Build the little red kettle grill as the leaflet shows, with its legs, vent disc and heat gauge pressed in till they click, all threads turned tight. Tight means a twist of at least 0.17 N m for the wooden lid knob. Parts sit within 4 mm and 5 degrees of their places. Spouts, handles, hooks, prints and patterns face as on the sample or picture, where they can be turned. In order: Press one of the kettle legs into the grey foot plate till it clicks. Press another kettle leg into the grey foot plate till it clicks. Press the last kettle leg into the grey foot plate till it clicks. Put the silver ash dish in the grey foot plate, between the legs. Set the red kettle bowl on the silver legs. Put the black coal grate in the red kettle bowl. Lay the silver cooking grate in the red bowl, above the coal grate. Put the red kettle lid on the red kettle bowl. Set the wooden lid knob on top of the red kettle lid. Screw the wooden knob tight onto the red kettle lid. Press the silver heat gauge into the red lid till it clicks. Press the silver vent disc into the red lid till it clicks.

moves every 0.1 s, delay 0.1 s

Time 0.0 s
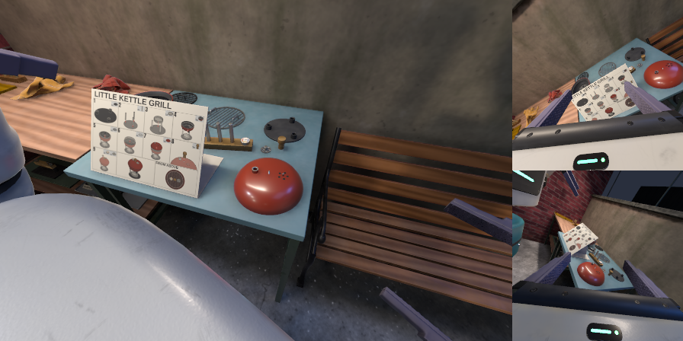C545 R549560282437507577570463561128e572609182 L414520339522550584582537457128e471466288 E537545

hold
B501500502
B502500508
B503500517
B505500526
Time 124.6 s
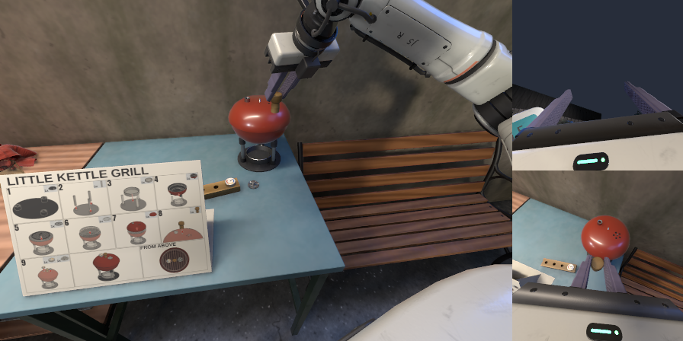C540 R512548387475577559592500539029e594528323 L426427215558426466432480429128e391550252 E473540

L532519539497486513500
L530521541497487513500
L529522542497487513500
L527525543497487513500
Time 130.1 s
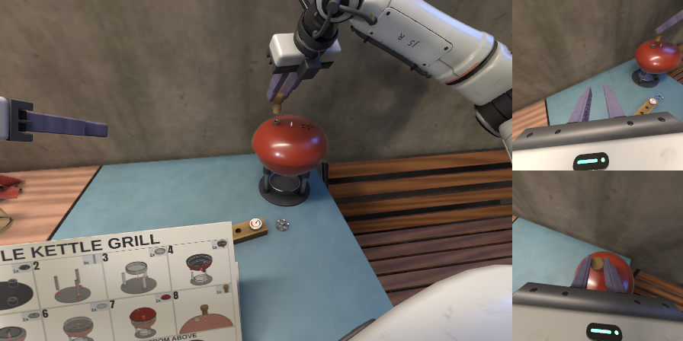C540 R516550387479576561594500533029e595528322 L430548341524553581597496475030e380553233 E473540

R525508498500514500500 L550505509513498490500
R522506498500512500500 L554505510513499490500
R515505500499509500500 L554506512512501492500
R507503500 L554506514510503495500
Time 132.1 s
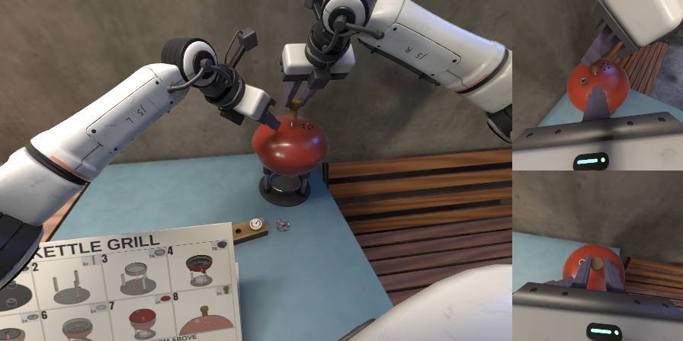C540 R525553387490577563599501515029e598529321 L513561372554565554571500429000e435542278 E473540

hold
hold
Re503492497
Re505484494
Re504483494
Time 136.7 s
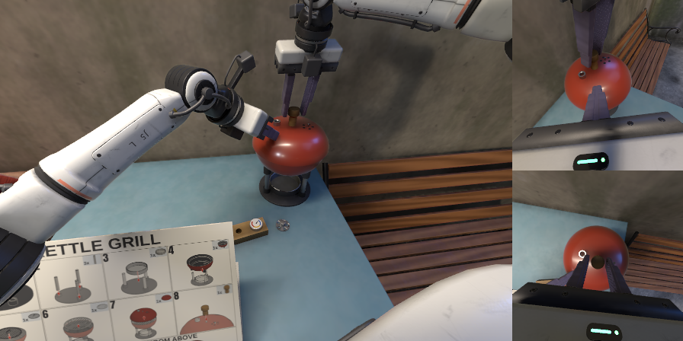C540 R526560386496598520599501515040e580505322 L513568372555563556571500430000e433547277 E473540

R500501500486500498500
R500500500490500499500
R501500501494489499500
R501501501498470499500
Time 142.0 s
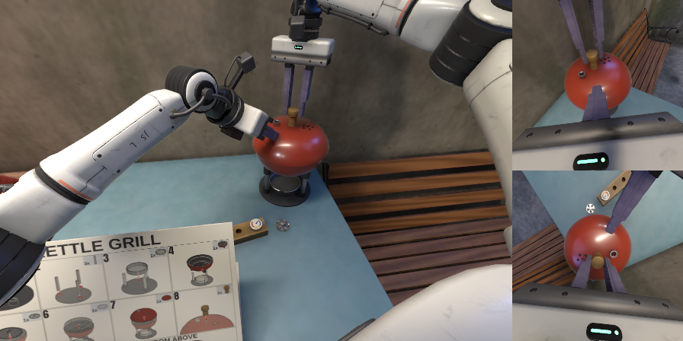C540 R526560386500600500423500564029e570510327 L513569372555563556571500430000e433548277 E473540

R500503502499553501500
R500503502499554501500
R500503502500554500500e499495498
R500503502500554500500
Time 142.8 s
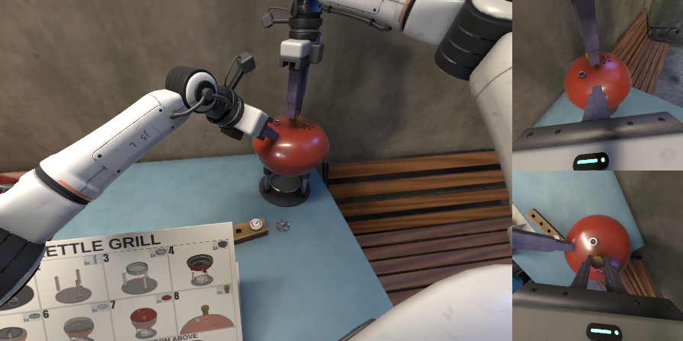C540 R526560385500600500568500573029e570507326 L513569372555563556571500430000e433548277 E473540

R500503503500554500500e497495498
R500503503500554500500
R500503503500554501500
R500503503500553500500
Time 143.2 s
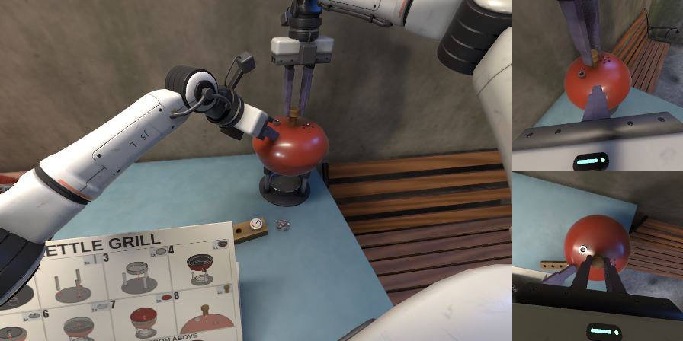C540 R526560385500600500600500500029e569505326 L513569372555563556571500430000e433548277 E473540

R500503503500553500500
R500503503500554500500e499494496
R501503503500554500500
R501503503500553500500e501500500
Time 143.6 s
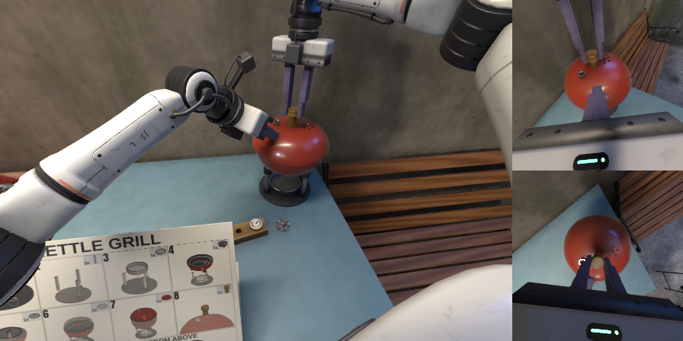C540 R526560386500600500568500427029e568503325 L513569372554563556571500430000e433548277 E473540

R501503502500553500500
R501503502500554500500
R501503502500554500500
R501503502500553500500
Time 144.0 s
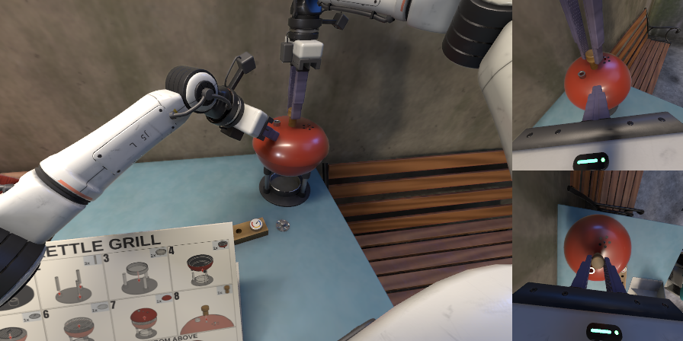C540 R526561386500600500493500400029e568503324 L513569372555563556571500430000e433548277 E473540

R501503502500549500500
R501503502500531500500
hold
hold
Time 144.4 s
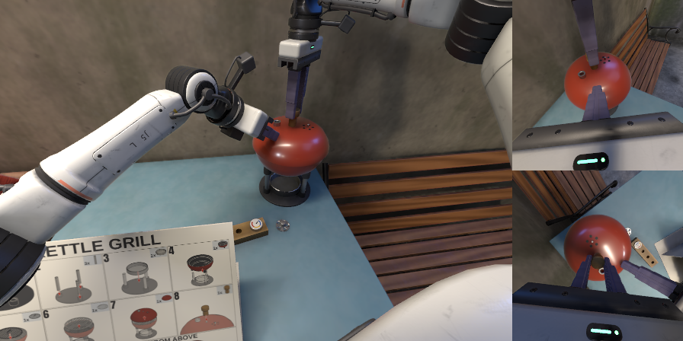C540 R526561386500600500441500419029e567502324 L513569372555563555571500430000e433548277 E473540

hold
R501503502500500500510
R501503502500500500507
hold
hold
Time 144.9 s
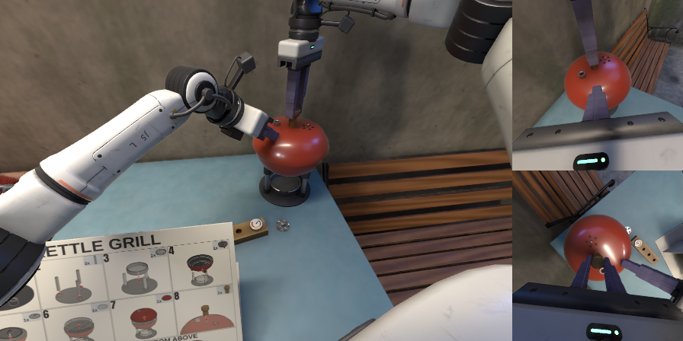C540 R526561386500600500439500421029e567502324 L513569372555563556571500430000e433548277 E473540

hold
hold
R500500501500487500500
R500500501500465500500
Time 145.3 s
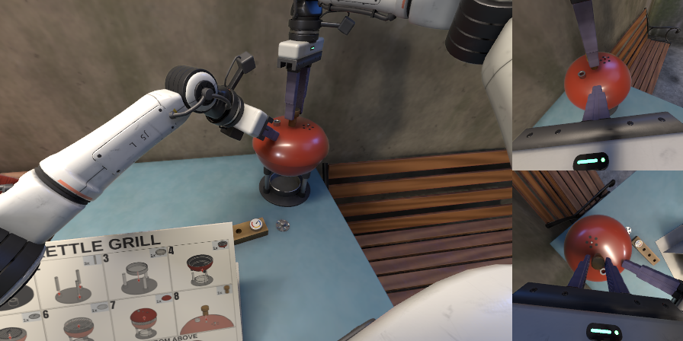C540 R526561386500600500442500419036e568502324 L513569372555563555571500430000e433548277 E473540

R500502502500451500500
R500502502500447500500
R501501501500446500500
R501501501500446500500
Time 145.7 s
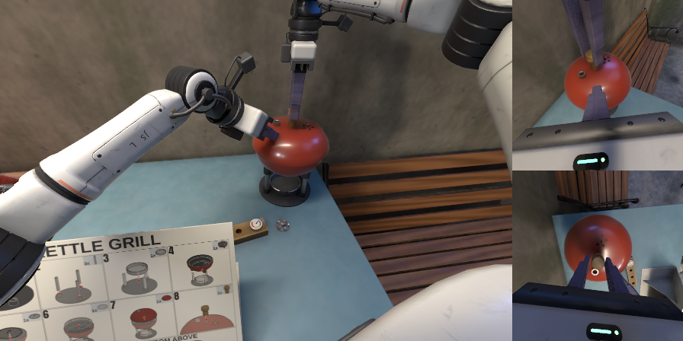C540 R526561386500600500511500401036e569505325 L513569372555563555571500430000e433548277 E473540

R500501502500446500500e500502500
R500501502500446500500
R500501501500446500500
R501502501500447500500
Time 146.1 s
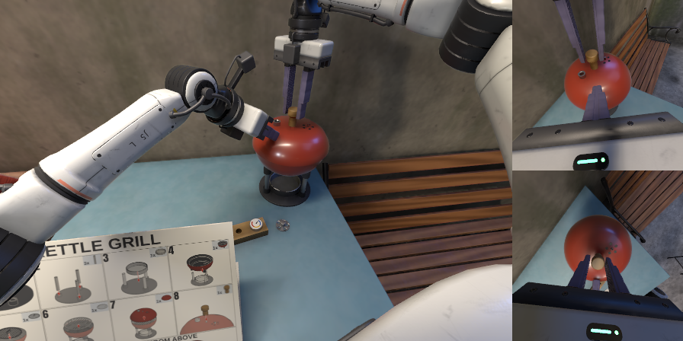C540 R526561386500600500581500441036e569506326 L513569372555563555571500430000e433547277 E473540

R500502502500447500500
R500501502500446500500
R501501501500446500500
R501502501500446500500
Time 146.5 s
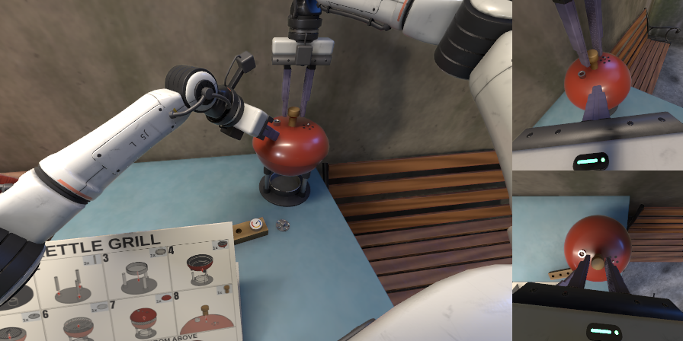C540 R526561386500600500598500519036e570508327 L513569372555563555571500430000e433547277 E473540

R500502502500446500500e500501500
R500501502500446500500
R500500501500446500500
R500501501499447500500
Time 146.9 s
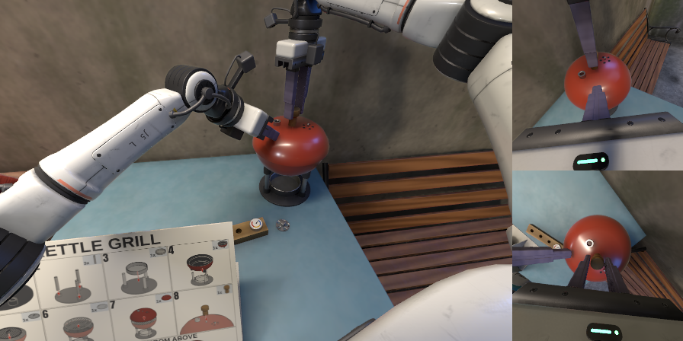C540 R526561386500600500553500585036e570509327 L513568372555563555571500430000e433547277 E473540

R500502501499447500500
R500502502500446500500
R501501502500446500500
R501501501500446500500e501500500
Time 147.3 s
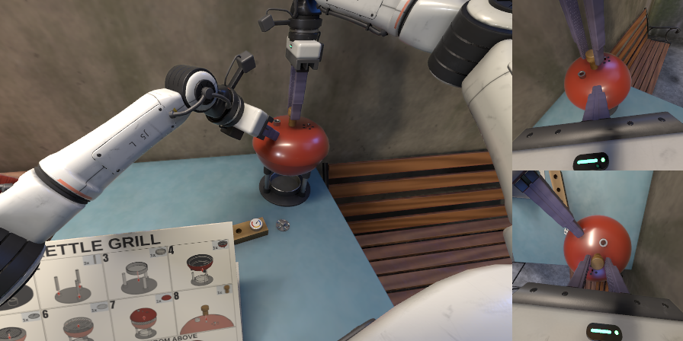C540 R526561386500600500484500599036e570510328 L513568372555563555571500430000e433547277 E473540

R501502501500446500500
R500501501500446500500
R500502502500446500500
R500501502500447500500
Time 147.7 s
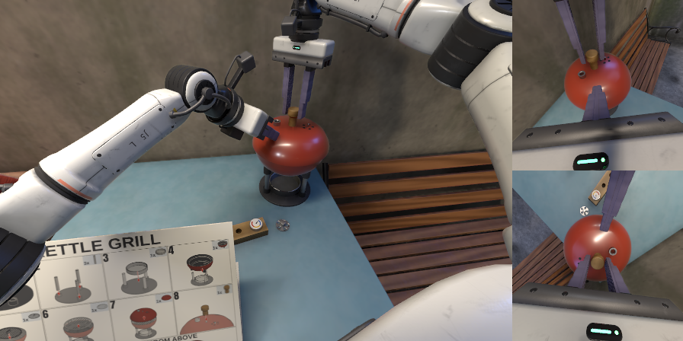C540 R526561386500600500411500546036e570512328 L513568372555563555571500430000e433547277 E473540

R501501501500447500500
R501501501500446500500
R500502501500458500500e499499501
R500502502500480499500
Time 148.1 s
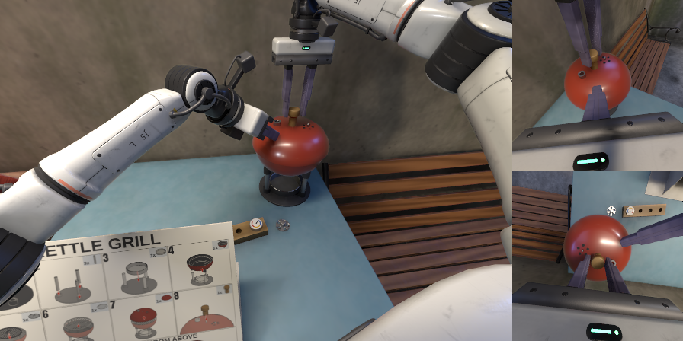C540 R526561386499600500405499468036e571513328 L513569372555563555571500430000e433547277 E473540

hold
hold
R501501501499501500464
hold
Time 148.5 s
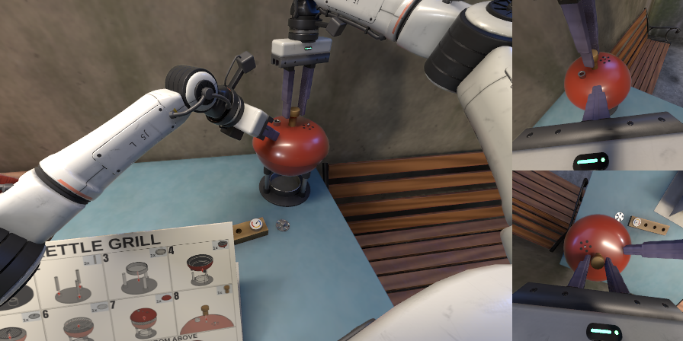C540 R526561386500600500409500459036e570512328 L513569372555563555571500430000e433547277 E473540

hold
hold
hold
hold
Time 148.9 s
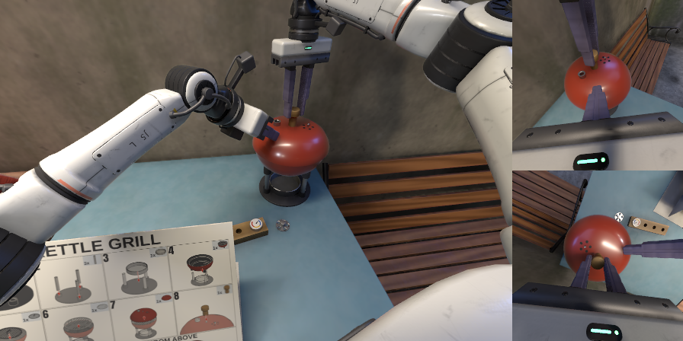C540 R526561386500600500409500460029e570512328 L513569372555563555571500430000e433548277 E473540

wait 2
R500501502500523500500
R500501502500546500500
R500501502500553500500
R500501502500553500500
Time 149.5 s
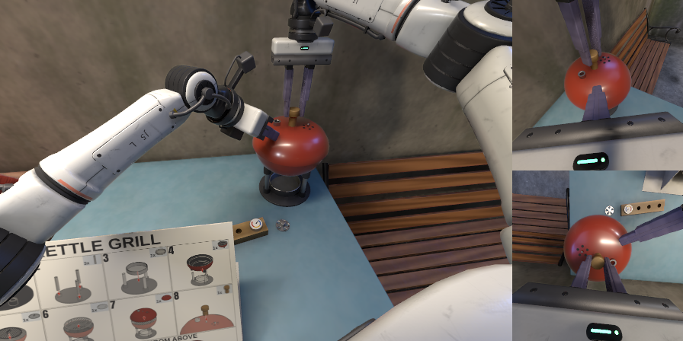C540 R526561386500600500401500513029e570512328 L513569372555563555571500430000e433548277 E473540

R500501502500554500500
R500501502500554500500e501495497
R500501502500554500500
R500501502500554500500
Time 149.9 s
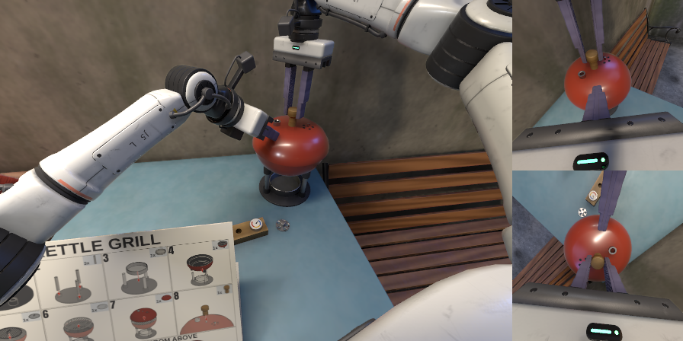C540 R526561386500600500434500575029e570511328 L513569372554563556571500430000e433548277 E473540

R500501502500553500500
R500501502500553500500
R500501502500554500500
R500501502500554500500e499495498
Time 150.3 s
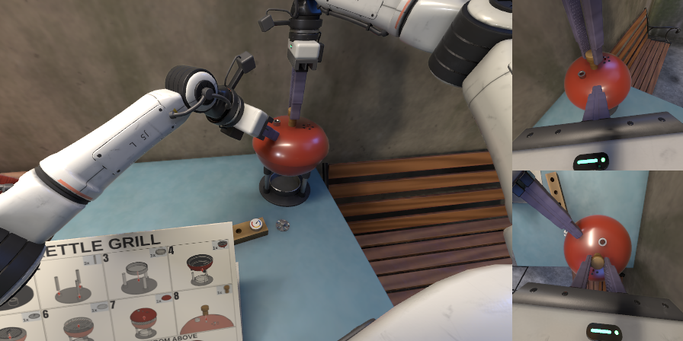C540 R526561386500600500521500598029e570510327 L513569372554563556571500430000e433548277 E473540

R500501502500554500500
R500501502500554500500
R500501502500554500500
R500501502500554500500
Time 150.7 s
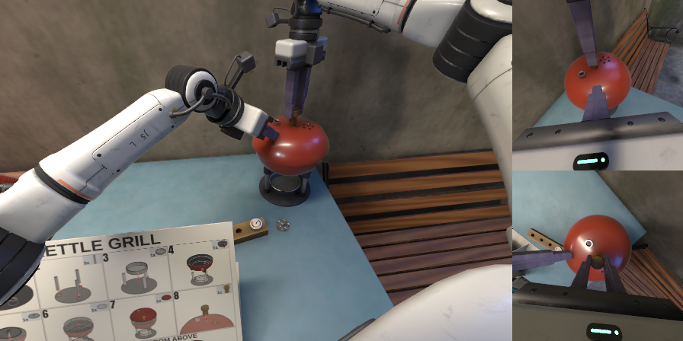C540 R526561386500600500580500560029e570508327 L513568372555563556571500430000e433547277 E473540

R500501502500554500500e498494498
R500501502500554500500
R500501502500554500500
R500501502500553500500
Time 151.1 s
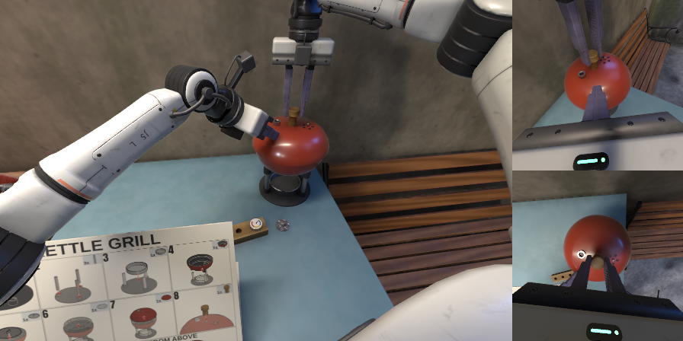C540 R526561386500600500596500471029e569506326 L513568372555563556571500430000e433547277 E473540

R500501502500553500500
R500501502500554500500
R500501502500554500500e498494498
R500501502500554501500
